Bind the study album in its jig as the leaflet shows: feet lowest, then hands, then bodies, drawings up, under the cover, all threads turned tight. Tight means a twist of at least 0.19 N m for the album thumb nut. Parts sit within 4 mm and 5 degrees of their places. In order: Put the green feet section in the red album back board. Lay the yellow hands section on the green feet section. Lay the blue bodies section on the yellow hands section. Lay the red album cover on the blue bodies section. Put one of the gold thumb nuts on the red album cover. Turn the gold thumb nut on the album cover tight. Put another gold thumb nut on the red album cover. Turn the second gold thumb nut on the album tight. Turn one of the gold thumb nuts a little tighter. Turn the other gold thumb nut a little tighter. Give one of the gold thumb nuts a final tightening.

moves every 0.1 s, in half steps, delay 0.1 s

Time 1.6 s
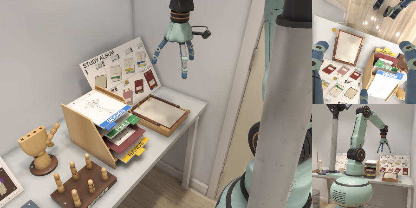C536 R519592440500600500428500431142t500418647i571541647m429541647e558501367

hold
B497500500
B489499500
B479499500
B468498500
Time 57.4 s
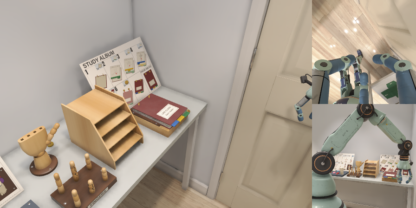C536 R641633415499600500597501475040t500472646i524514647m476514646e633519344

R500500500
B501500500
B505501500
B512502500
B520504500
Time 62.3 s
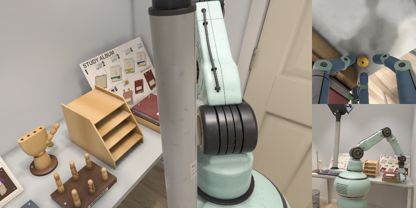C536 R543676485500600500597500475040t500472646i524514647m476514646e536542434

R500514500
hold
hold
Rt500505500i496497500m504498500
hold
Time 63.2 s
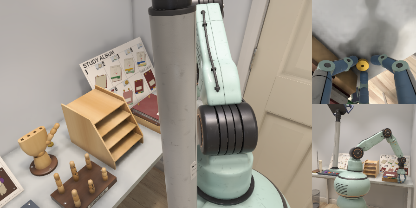C536 R543678485500600501597500475029t500478646i520511647m480512646e536544435

Rt500505500i496498500m504498500
Rt500501500i496498500m500499500
Rt500499500i496498500m499500500
Rt500502499i499499499m501498499
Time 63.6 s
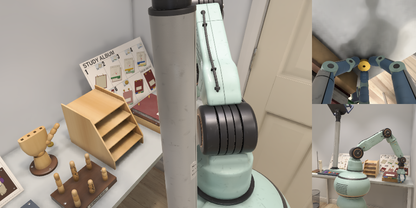C536 R543678485500600500597500475023t500481647i516509647m482511647e536544435

Rt500506498i496497498m506496498
Rt500510497i492495496m511494496
Rt500510496i490494495m512493495
hold
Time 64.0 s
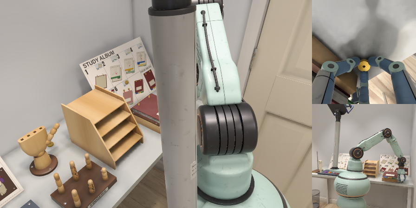C536 R543678485500600500597500475021t500483647i515509646m483511646e536544435

R500496500
R500484500
R500474500
R500470500500498500500
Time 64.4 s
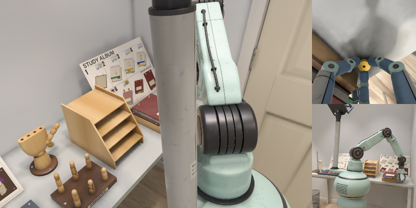C536 R543676485500600500597500475020t500483646i515509646m483511646e536543434

R500458500500490500500
R500436500500478500500
R499416498499466498500
R497400500499452498500
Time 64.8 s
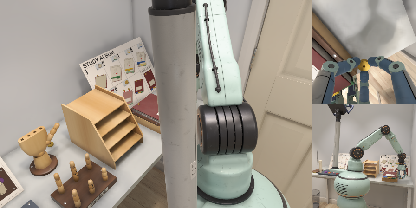C536 R543664485500600501599500487020t500483646i515509646m483511646e536536430

R489404502500434500500
R477422504498410501500
R466448506497396500500
R460472508500392500500
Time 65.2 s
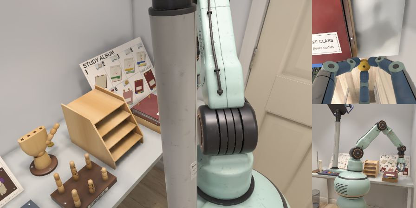C536 R539646485500600500590500543020t500483646i515509646m483511646e534525421

R455488509500390500500
R455498509500390500500
R454500508500388500500
R456500507498390501500
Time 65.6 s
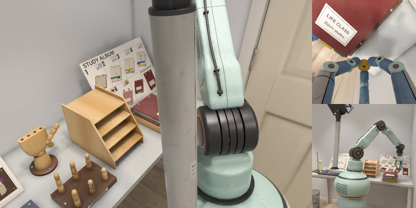C536 R530643487500600500529500596020t500483646i515509646m483511646e530525420

R457500508498392501500
R455500509501392502500
R454500508501390502500
R454500508500390500500
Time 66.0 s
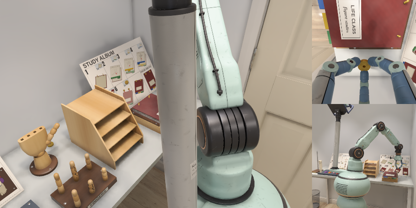C536 R520643489500600500448500586020t500483646i515509646m483511646e526526420

R454500508500390500500
R455500509501390502500
R457500508501392502500
R456500507500390500500
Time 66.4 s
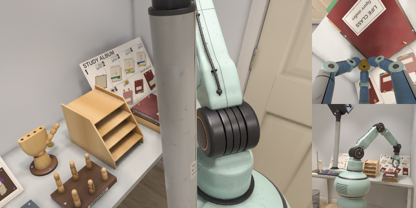C536 R510643491500600500402500519020t500483646i515509646m483511646e521528421

R456500507500388500500
R455500509501390502500
R457502508501392502500
R460506505500392500500
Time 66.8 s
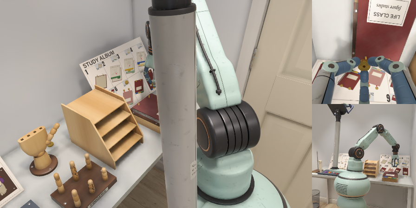C536 R500643493500600500420500440020t500483646i515509646m483511646e517531422

R466512506500392500500
R478520505501396502500
R489528502501418502500
R497534500501450502500
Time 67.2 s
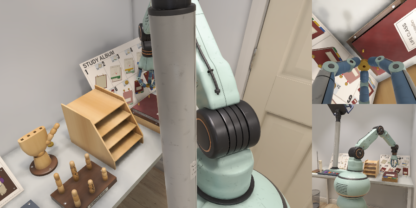C536 R494647494500600500486500401020t500483646i515509646m483511646e514535424

R500528500501476502500
R500514500
hold
R500500500502500499500
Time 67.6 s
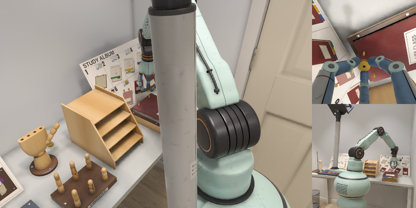C536 R493652494500600500502500400020t500483646i515509646m483511646e513537426

hold
hold
R505516503
R508530506
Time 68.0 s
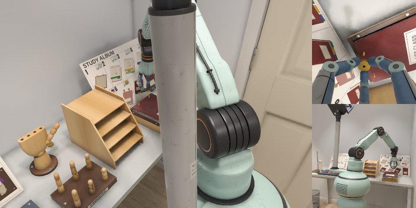C536 R493652494500600501503501400020t500483646i515509646m483511646e513537426

R505532506m510492495
R503524503
R503516500
R502510499
